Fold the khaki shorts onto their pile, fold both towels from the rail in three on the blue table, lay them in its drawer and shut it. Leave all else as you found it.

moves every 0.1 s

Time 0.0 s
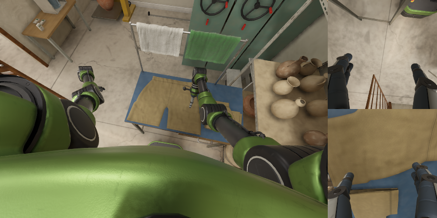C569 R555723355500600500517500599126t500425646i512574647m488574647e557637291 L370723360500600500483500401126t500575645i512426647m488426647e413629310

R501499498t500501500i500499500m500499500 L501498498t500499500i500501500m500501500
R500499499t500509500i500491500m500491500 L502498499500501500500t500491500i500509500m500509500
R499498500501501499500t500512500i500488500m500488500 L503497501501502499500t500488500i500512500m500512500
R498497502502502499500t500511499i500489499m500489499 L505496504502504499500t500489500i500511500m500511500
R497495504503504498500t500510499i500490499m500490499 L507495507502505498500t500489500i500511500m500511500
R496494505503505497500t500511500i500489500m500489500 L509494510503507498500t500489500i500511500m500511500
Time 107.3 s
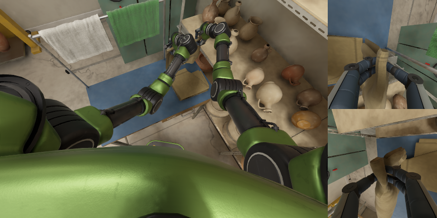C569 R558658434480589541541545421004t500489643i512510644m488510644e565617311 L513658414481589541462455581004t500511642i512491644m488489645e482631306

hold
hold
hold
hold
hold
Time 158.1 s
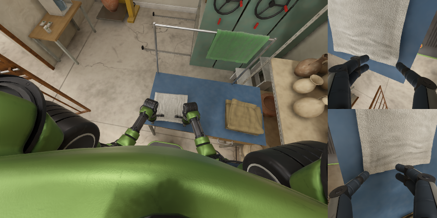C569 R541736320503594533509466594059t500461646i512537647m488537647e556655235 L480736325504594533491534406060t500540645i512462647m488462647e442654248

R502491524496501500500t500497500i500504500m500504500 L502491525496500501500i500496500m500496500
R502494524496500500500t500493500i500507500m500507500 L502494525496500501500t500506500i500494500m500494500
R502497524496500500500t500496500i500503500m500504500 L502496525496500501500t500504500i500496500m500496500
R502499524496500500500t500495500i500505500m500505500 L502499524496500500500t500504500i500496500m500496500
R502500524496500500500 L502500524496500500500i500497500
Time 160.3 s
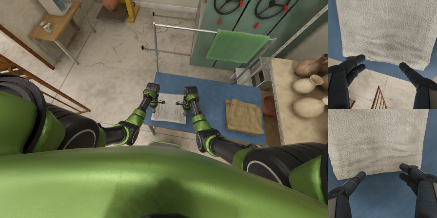C569 R543737340502598520510480598076t500453646i512546647m488546647e552651264 L482737346502598520490520402075t500547645i512454647m488454647e453653274

R502512508493501500500 L501512509493500501500
R502513507493501501500 L501513508493501501500
R501514506493500501500 L501513507493501501500
R501514505493500501500 L501514506493501501500
R501515504493500501500 L500515504493500501500
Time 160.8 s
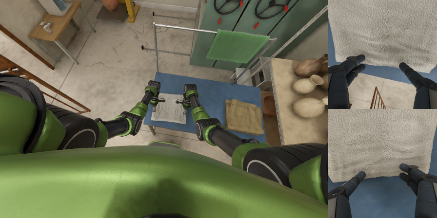C569 R543743342501599510511490599076t500453646i512546647m488546647e551646276 L482743349501599510489510401075t500547645i512454647m488454647e457649285

R501516503493500501500 L500516504493500500500
R501515502494500500500 L500516502494500500500
R500513501496500500500 L500513501
R500509499497500500500e497467544 L500510500497500500500
hold
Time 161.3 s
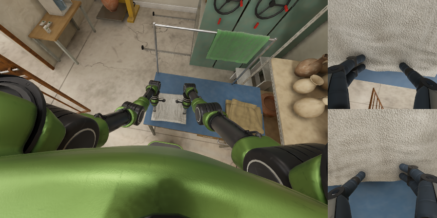C569 R544748343501600504511496599076t500452646i512545647m488545647e550636292 L482748350500600504489504401075t500547645i512454647m488454647e460644296

Ri500501500
Rt500501500
hold
Ri500501500
hold
Rt500503500i500499500m500499500 Lt500499500i500501500m500501500
Rt500505500i500496500m500496500 Lt500495500i500504500m500504500
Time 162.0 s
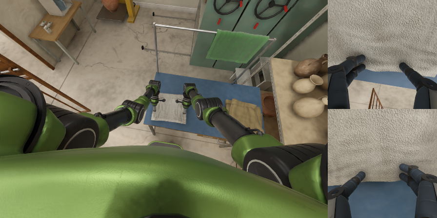C569 R544748344501600503511497599076t500453645i512545646m488545646e550633298 L482748351501600504489504401075t500547645i512454646m488454646e461643299

Rt500510499i500492500m500492500 Lt500490500i500507500m500507500
Rt500514499i500489500m500489500 Lt500488499i500509500m500509500
Rt500514499i500488500m500487500 Lt500488499i500510500m500511500
Rt500510499i500489499m500488499 Li500510500m500510500
Ri500491500m500491500
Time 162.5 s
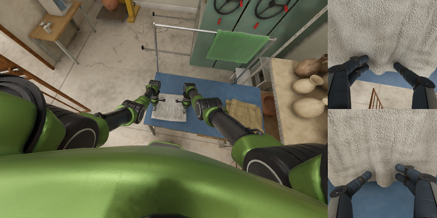C569 R544749345500600504511496599050t500468644i512535646m488535645e550633297 L482748351501600504489504401053t500533644i512463646m488463646e461643298

R500502493t500501500i500496500m500496500 L499503496t500500501i500504500m500504500
Rt500495501i500501501m500502501 Lt500505501i500500501m500499500
Rt500492502i500505501m500505501 Lt500507501i500498501m500497501
Rt500491501m500505501 Lt500507501i500497501m500497501
Rt500491501i500506501m500506501 Lt500506501m500497501
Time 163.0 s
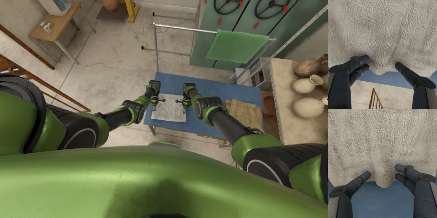C569 R544749345500600504511496599055t500464645i512536646m488536646e550632298 L482748351501600504489504401058t500538645i512462647m488463646e461643299

Rt500492501 Lt500505500m500497500
Rt500493501i500505501m500506501 Lt500505500i500498500m500497501
Rt500499501i500501501m500501501 Lt500501500i500499500m500499501
Rt500505500i500497501m500497501 Lt500495500i500503500m500503500
Rt500509499i500494500m500494500 Lt500489499i500507500m500507500
Rt500511499i500493500m500493500 Lt500485498i500510499m500510499
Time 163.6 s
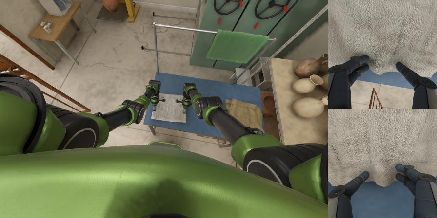C569 R544748345500600503511497599056t500463645i512536646m488536646e550632299 L482748351501600504489504401056t500537645i512463646m488463646e461643299

Rt500510498i500492499m500491499 Lt500486498i500512499m500512499
Rt500509499i500491499m500491499 Lt500490498i500511499m500511499
Rm500492500 Lt500495499
R500502492t500503500i500494500 Lt500501500i500503500m500503500
Rt500500501 Lt500507502i500498501m500498501
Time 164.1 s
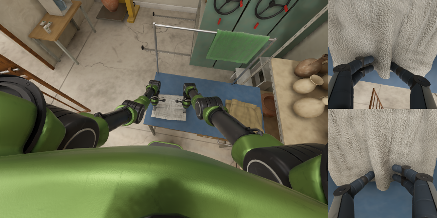C569 R543749345500600504511496599037t500475644i512529645m488529645e550632298 L482748351501600504489504401032t500523643i512473645m488474645e461643298

Rt500499501i500497501m500497501 Lt500510502i500496501m500495501
Rt500498501i500498501m500498501 Lt500509502i500495502m500495502
Lt500507502m500494502
Lt500502501i500498501m500498501
Rt500497501i500499501m500499501 Lt500496499i500501500m500501500
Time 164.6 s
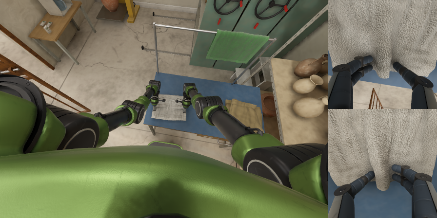C569 R543749345501600504511496599037t500475644i512529646m488529646e550632299 L482748351501600504489504401044t500533646i512471646m488471646e461643299

Rt500496501i500500501m500500501 Lt500492498i500504500m500504500
Rt500495501i500501501 Lt500491498i500505500m500505500
Rt500498501i500498501m500498501 Lt500491498i500506499m500506499
Rt500502500i500498500 Lt500489497i500510498m500510498
Rt500506499i500496500m500496500 Lt500493499i500508499m500508499
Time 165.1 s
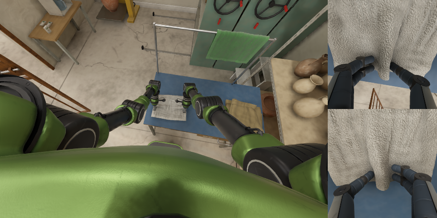C569 R543749345501600504511496599038t500473645i512528646m488528646e550632299 L482749351501600504489504401027t500521643i512476645m488477645e461643299

Rt500510498i500493499m500493499 Lt500498500i500505500m500504500
Rt500508498 L500502497t500502502i500502501m500501501
Rt500510497i500489498m500489498 Li500500501
R501502491 Lt500504502i500499502m500498502
Rt500510497i500489498m500489498 Lt500503502i500497502m500497502
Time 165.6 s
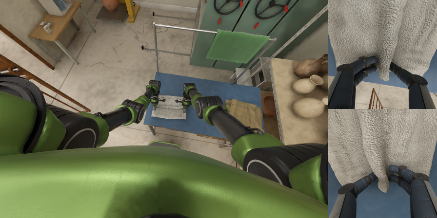C569 R543749345501600504511496599018t500486641i512521644m488520644e550631299 L482749351501600504489504401022t500520644i512479645m488481645e461643299

Ri500492499m500492499 Lt500498500i500500501m500500501
Rt500508498i500491499m500491499 Lt500492498i500505500m500504500
Rt500505500m500494500 Lt500486495i500509498m500509498
Rt500506498i500492498m500493499 Lt500481492i500515496m500515496
Rt500506498i500492498 Li500514496m500514496
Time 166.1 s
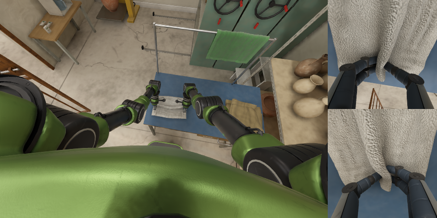C569 R544749344500600504511496599006t500491641i512515644m488514643e550632299 L482749351501600504489504401006t500509641i512485644m488485644e461643299

Rt500509497i500490498m500491498 Lt500488495i500513496m500514496
R500502493 Lm500512496
Rt500513494i500487496m500488496 Lt500487494i500513496m500514495
Rt500514493i500486495m500487496 L499503496t500486494m500515495
Rt500514493i500485495m500486496 Li500514495
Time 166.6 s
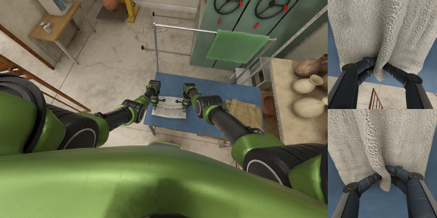C569 R543749345500600504511496599003t500493641i512513644m488513644e550631299 L482749351501600504489504401003t500508641i512487644m488487644e461643299

Rt500514493 Lt500486493
Rt500515493m500486495 Lt500485493m500515494
hold
Rt500515492
Li500515495m500516494
Ri500485494
hold
Li500515494
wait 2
R500501493500500500500 L499501496500500500500
R500498493501500500500 L499498496501500500500
R500493493503501500500 L499493496503500500500t500484492
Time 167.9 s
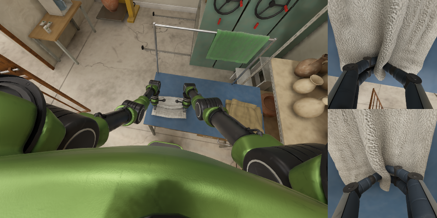C569 R543749344501600504511496599003t500493641i512513644m488512644e550634295 L482748351501600504489504401003t500508642i512488645m488487645e461644297

R500486493505501499500 L499487496505501500500
R499479494507501499500 L498480497508501500500m500516493
R499474496509501499500 L498474498510501499500i500515494
R498471497511501499500 L498471498511501499500
R498471499511501499500t500516492i500485494m500486494 L497470499511501499500
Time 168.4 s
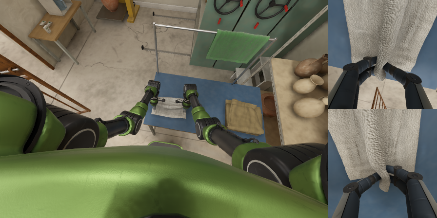C569 R543741343502599513512487598003t500493641i512513644m488512644e551647275 L482741350502599514488514402002t500507642i512488645m488487645e456650284

R497471500511501499500 L496471502511501499500
R496471501511501499500 L495471504511501499500
R494472501511501498500 L494472506511502499500
R493472502512502498500i500484494m500485494 L494473506512502499500
R493473502512502498500 L493474507512502498500m500517493
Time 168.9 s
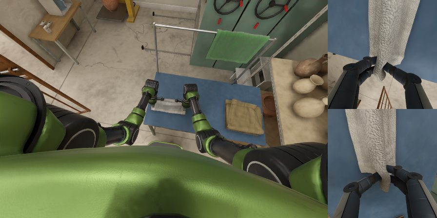C569 R541730344504596528513472595002t500493641i512513645m488512645e552651262 L480730352504596528487528405002t500507641i512488645m488487645e453653273

R493475503512502499500 L493475508512502498500
R492476504512502499500i500484493 L492476510512502498500i500516493
R491477506512503498500t500516492 L492477511511503499500t500484492
R491480506511503498500 L492480512511503499500
R491483506509503498500 L492483511509503499500
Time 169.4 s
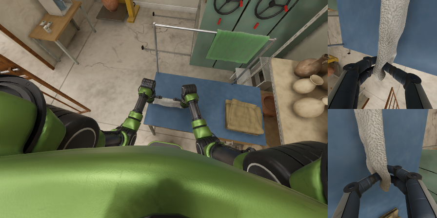C569 R538721347508590543515457589002t500493641i512513645m488512645e552653254 L477721357507590542485543411002t500507641i512488645m488487646e450654267

R493487504507502499500 L493488508507502499500
R495491503506501499500 L495491506506501499500
R497494502m500484493 L497495503
R498497500502500500500
hold
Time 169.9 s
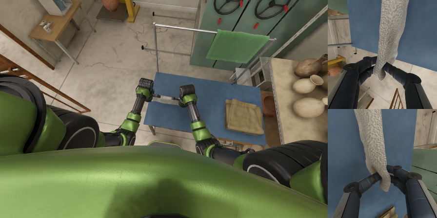C569 R536717349510587549516450585002t500494641i512513646m488512645e552654252 L476717360509587549484550415002t500507641i512488645m488487646e449654265

hold
hold
L500499499
hold
hold
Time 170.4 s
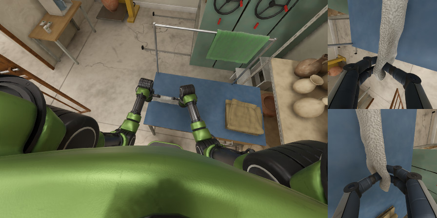C569 R536717349509587549516450585002t500494641i512513646m488512645e552654252 L476717360509587549484550415002t500507641i512488645m488487646e449654265

hold
hold
hold
hold
hold
